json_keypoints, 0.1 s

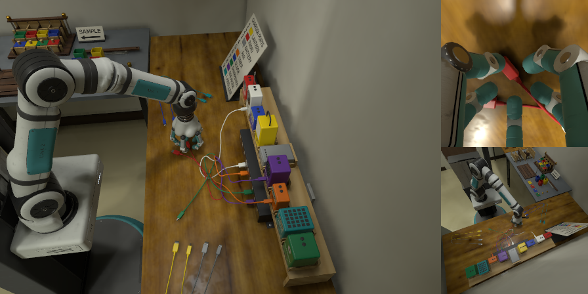R 483 269 24, 0 1 -100, 26 -96 -1, 38, tips 0 -29 146, 26 -9 145, 15 21 145, -16 22 145, -26 -8 145. Base. Camera 509 -465 906, 8 62 -78, 99 -12 1
{"arm": {"points": [483.8, 267.4, 143.6, 475.5, 296.7, 23.9, 490.9, 240.4, 23.3], "thumb": [0.0, -28.6, 145.5], "index": [26.1, -8.6, 144.7], "middle": [15.3, 21.1, 144.8], "ring": [-15.8, 21.8, 145.0], "little": [-25.5, -8.1, 144.8]}, "base": [0.0, 0.0, 0.000]}

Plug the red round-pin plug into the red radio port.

{"arm": {"points": [483.4, 267.4, 138.3, 474.0, 301.2, 18.7, 491.9, 235.9, 18.0], "thumb": [0.0, -32.2, 147.1], "index": [30.6, -10.0, 146.6], "middle": [18.6, 25.5, 147.0], "ring": [-18.5, 26.2, 146.8], "little": [-30.8, -9.6, 146.7]}, "base": [0.0, 0.1, 0.000]}
